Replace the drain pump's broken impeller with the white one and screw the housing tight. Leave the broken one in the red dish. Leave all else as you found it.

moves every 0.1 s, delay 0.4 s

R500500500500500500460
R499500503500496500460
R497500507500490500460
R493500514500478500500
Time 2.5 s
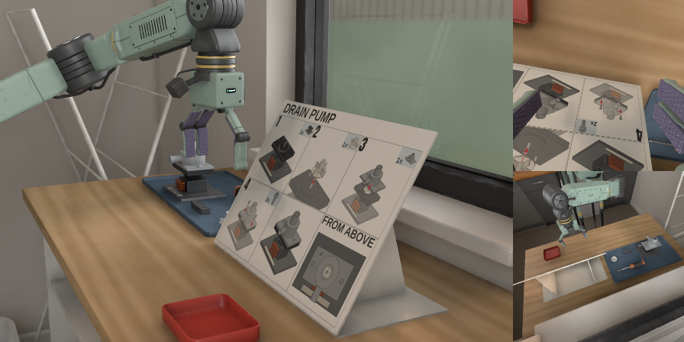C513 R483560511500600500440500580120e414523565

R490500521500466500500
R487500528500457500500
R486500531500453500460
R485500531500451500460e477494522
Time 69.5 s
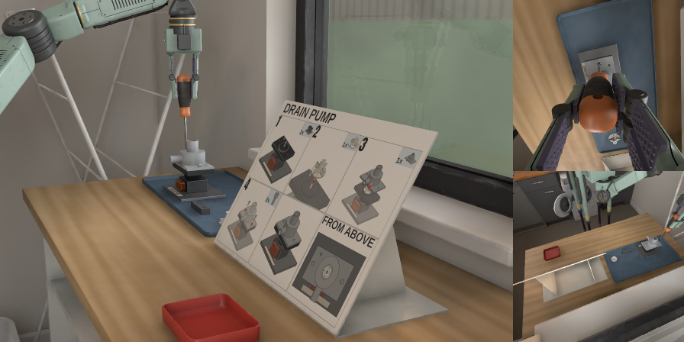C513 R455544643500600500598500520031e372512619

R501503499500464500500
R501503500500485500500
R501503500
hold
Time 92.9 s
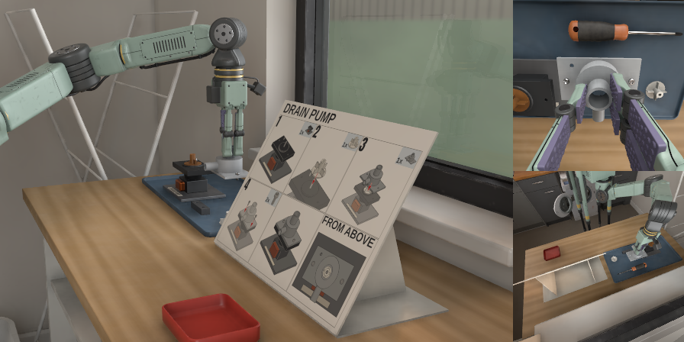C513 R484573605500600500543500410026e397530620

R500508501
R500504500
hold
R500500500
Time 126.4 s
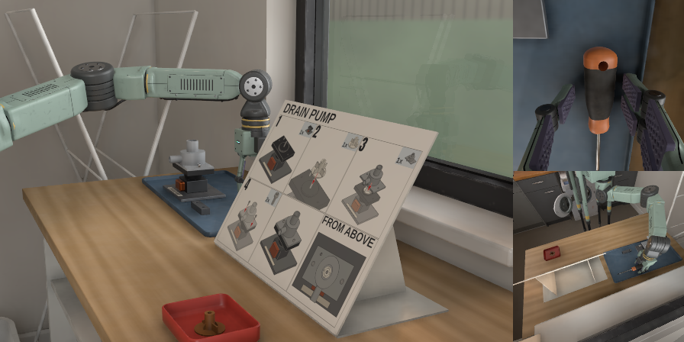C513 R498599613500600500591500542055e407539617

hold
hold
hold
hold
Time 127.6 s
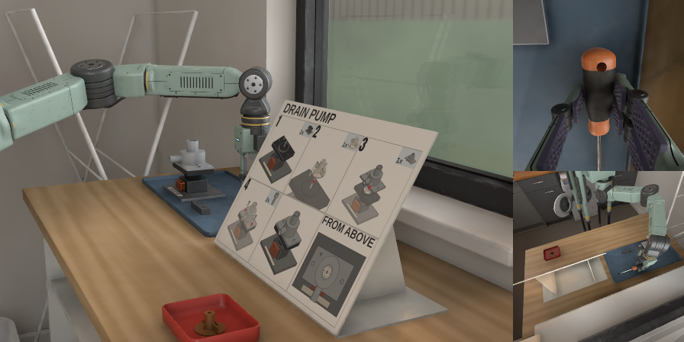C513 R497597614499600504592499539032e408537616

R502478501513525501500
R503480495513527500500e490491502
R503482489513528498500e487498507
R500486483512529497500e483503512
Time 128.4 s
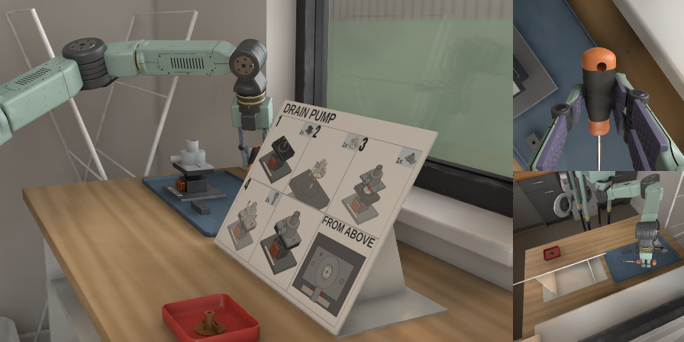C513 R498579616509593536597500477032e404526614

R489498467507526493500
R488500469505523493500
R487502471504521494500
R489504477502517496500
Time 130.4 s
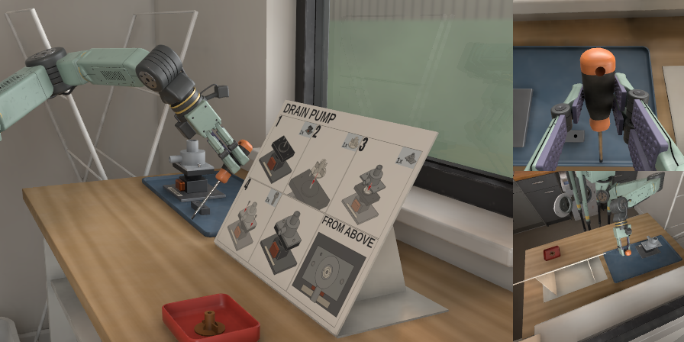C513 R485573586555580526542501409032e381531626

R484491493494500514500
R484491493494501515500
R484493493495500514500
R483494493495500514500
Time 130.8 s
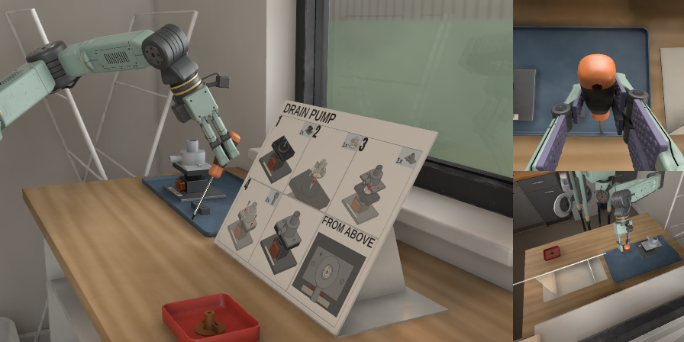C513 R480569583542589519542500409032e382528625

R483496493495500513500
R485498494495500513500
R486500495495500512500
R487501495496500511500
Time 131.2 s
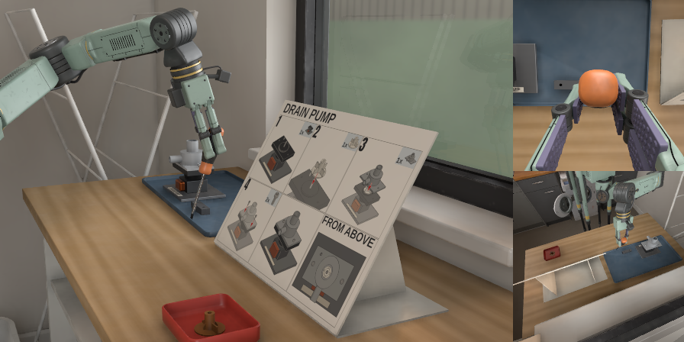C513 R474565580524596511542500409031e385526623

R489502495496500510500
R491503496497500509500
R495504498
hold
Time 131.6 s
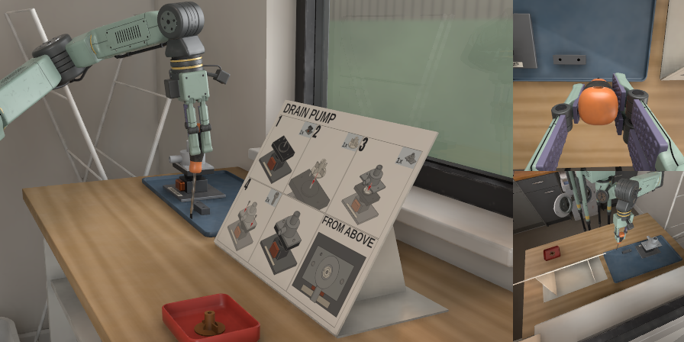C513 R467564577509600504542500409031e387525622

R499504500499500502500
hold
R500503500
R500498503
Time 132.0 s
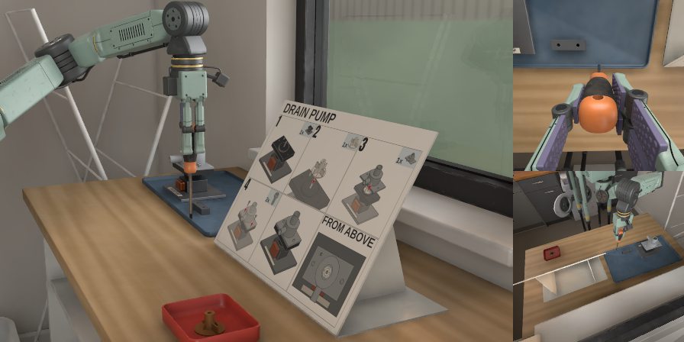C513 R465564576501600501541500409031e389525621

R500493506
R500490507500499501500
R500489508500497500500
R501484518501488499500
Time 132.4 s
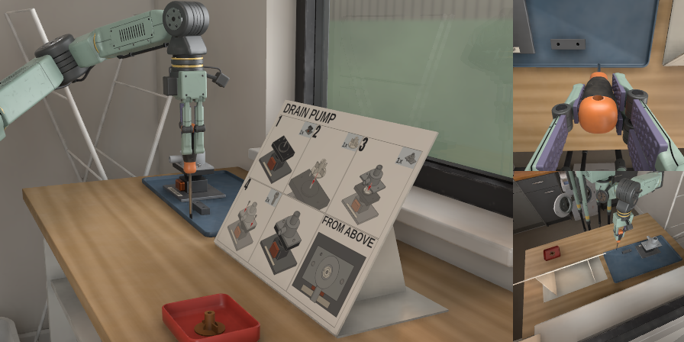C513 R464564576500600500541500409031e389525621

R501479531501478499500
R500474540500469499500
R501473544500464500500
R501473546500462500500e489485495
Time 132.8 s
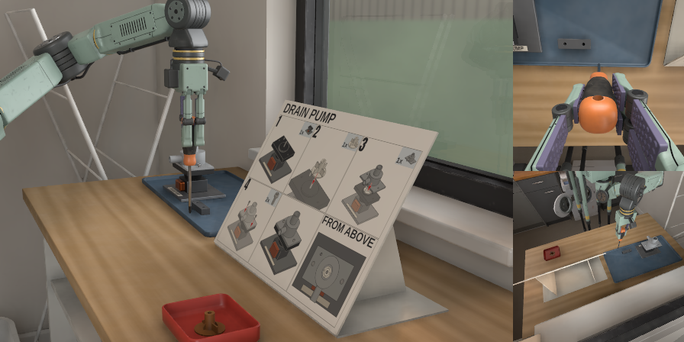C513 R464560579499600500544500410031e389523621

R501474546501463500500e492486494
R499477546501463500500
R497482546501463500500
R496491541501469500500
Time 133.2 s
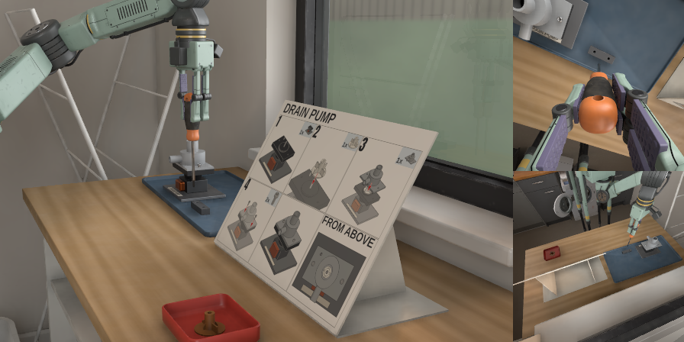C513 R464549596500600499580500440031e382517620

R495497532501476500500
R497501517501487500500
R499501506
hold
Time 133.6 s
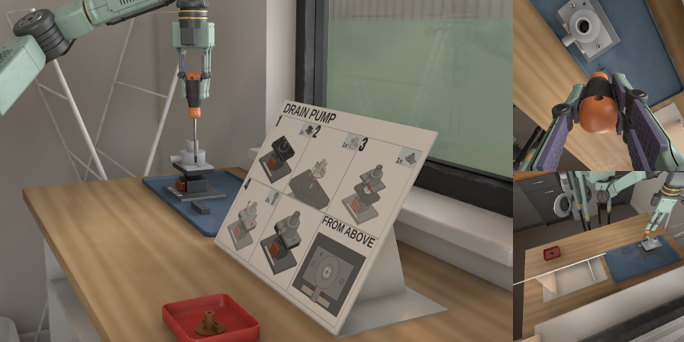C513 R463540616500600499599500489031e380511617

hold
R502502500
R505504499
R506506499500500499500
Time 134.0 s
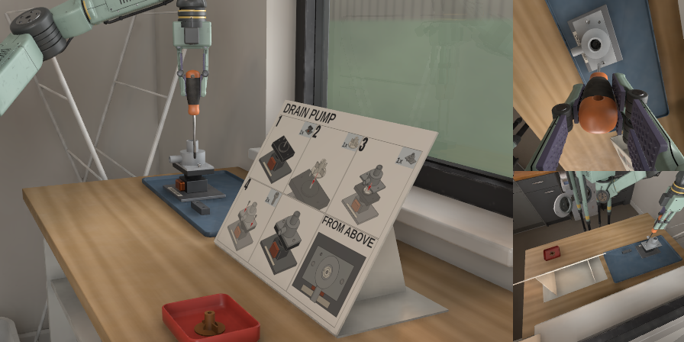C513 R462540622500600500600500506031e378511617

R505507500
R502507500
R501506500
R500504500
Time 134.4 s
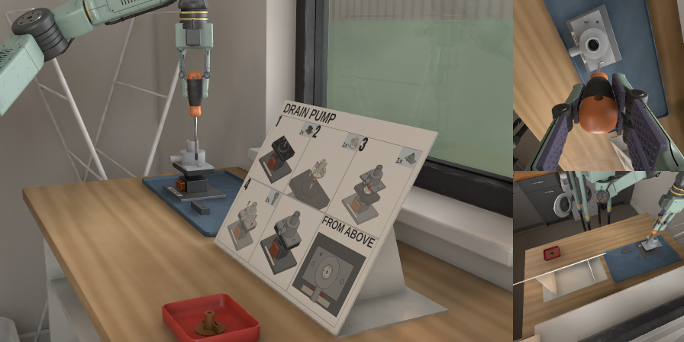C513 R463541622500600500600500505031e379511617

R500503500500504500500
R501503500500523500500
R501503501500543501500
R501503501500554501500
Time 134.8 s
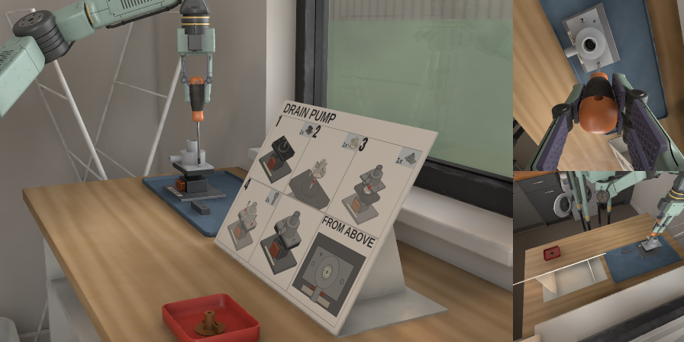C513 R464544622501600500600499506031e379512618

R501503501500557500500
R501503501500558500500
R501503501500557500500
R501502500500556500500
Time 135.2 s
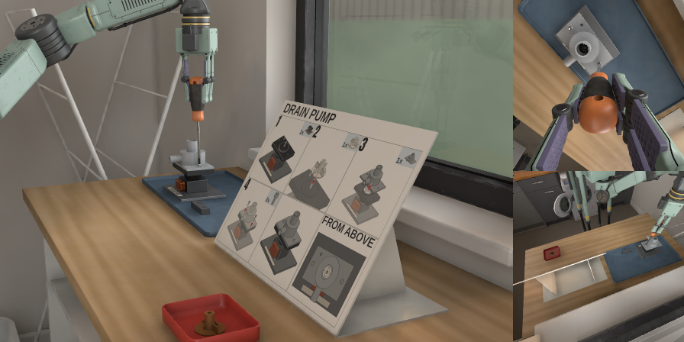C513 R465544622500600500597500475031e380514619

R501502500500557500500
R501502500500557500500e502504501
R501502500500557500500
R501502500500557500500
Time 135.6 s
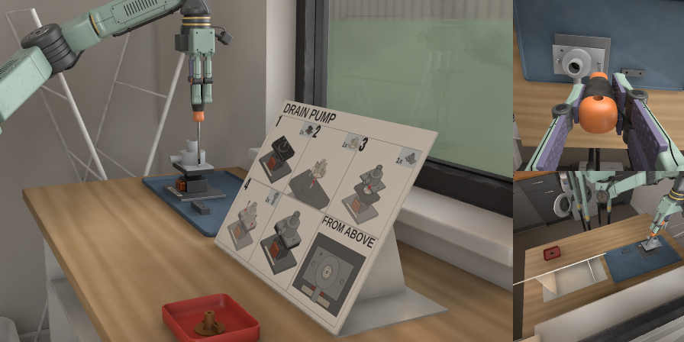C513 R465544622500600500547500412031e382519621

R501502499501558500500e499499500
R500502499500557500500
R500502500500556500500e500503502
R500502500500556500500e498498500
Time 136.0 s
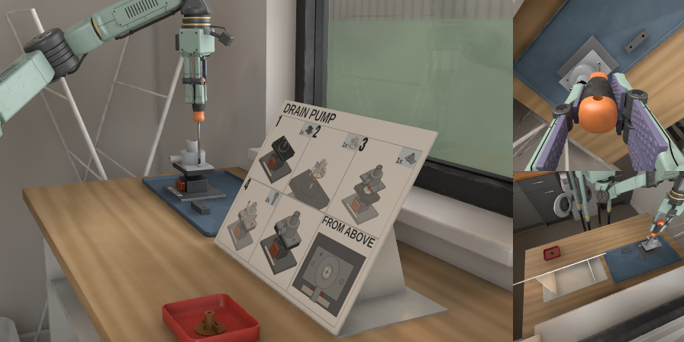C513 R465544622501600500468500405031e383522621

R500502500500557500500
R500502499501556500500e501505502
R500502500501558500500e499498500
R500502500500556500500
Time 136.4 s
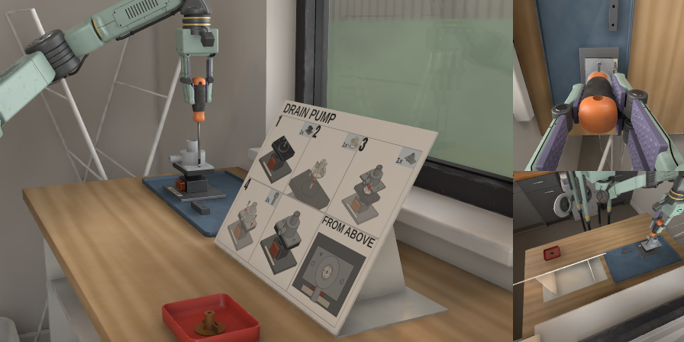C513 R465544622500600500405500469031e384522622

R500502500500557500500e500504502
R500502500501557500500
R500502501500552500500
R500502501500533500500
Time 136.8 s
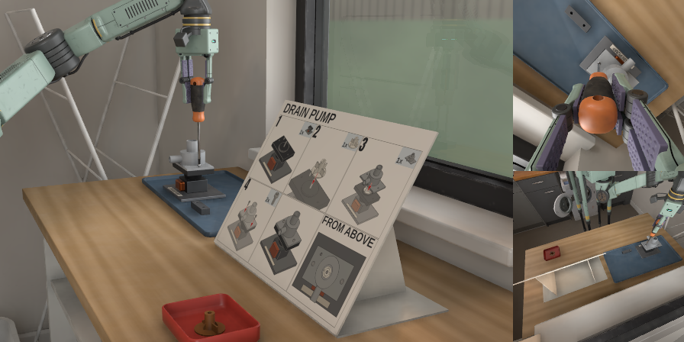C513 R465544621500600500413500548031e383522622

R500502500500513500500
hold
hold
R501499501500495500500e498495498
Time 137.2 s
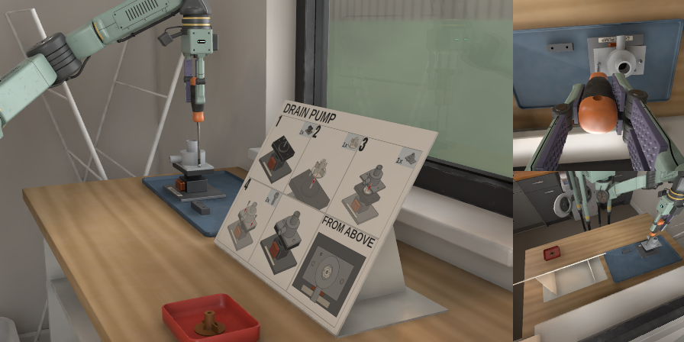C513 R465544621500600500465500594031e384524622

R501497501500488500500
R500496500500469500500
R500497499500451499500
R501499500500442499500
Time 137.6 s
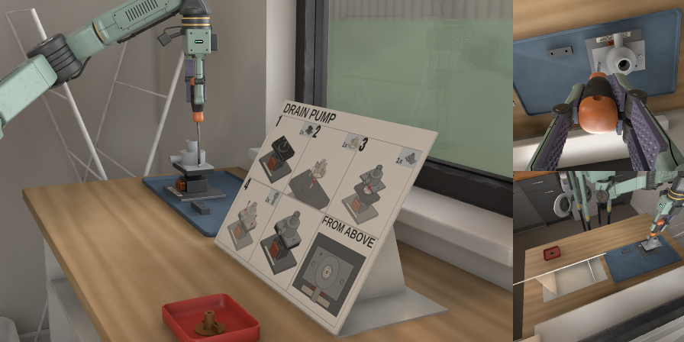C513 R465544621500600500475500597031e384525623

R501500501500440499500
R501499501500440500500
R500499500499439500500
R500500500499440499500
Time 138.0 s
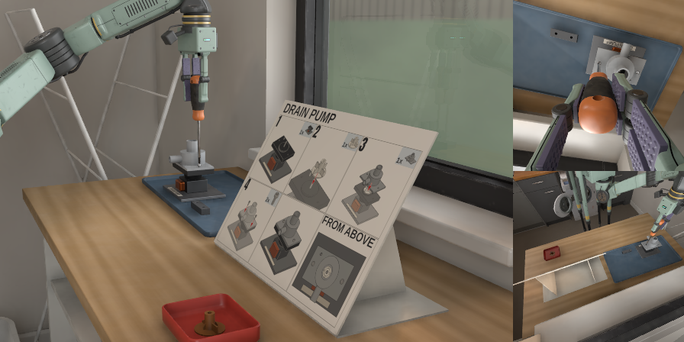C513 R465543621500600500439500579031e383521621

R500500501500440499500e494485493
R500499501500439500500
R500499501500439500500e499495497
R500500501500439499500
